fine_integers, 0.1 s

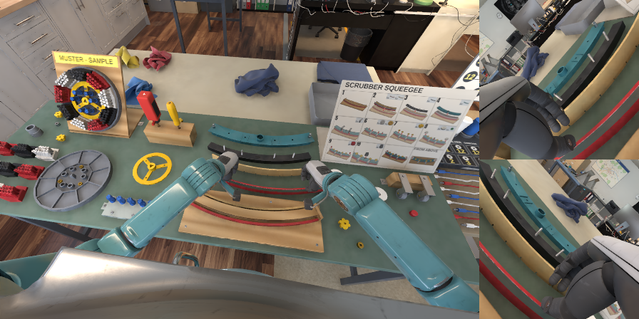R 438 -165 81, 12 2 -99, 97 22 13, 19, tips 16 30 124, 21 63 125, 4 65 125. L 437 86 80, 12 -2 -99, -97 21 -13, 14, tips 16 -33 123, 22 -62 125, 4 -64 125. Base. Camera 102 10 651, 57 8 -82, 14 -99 0
43844,-16480,8116,19034,23908,1480,1872,1555,3021,12377,2103,6317,12511,420,6469,12517,43658,8602,7958,-19215,23764,-1473,1445,1557,-3344,12328,2150,-6181,12464,424,-6396,12459,0,0,0

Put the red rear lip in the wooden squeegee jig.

43843,-16538,7953,19071,23878,1497,2239,1517,2778,12435,2102,6507,12548,420,6515,12547,43653,8614,7874,-19225,23756,-1478,2175,1531,-2845,12437,2154,-6529,12548,426,-6527,12517,-1,-1,-1
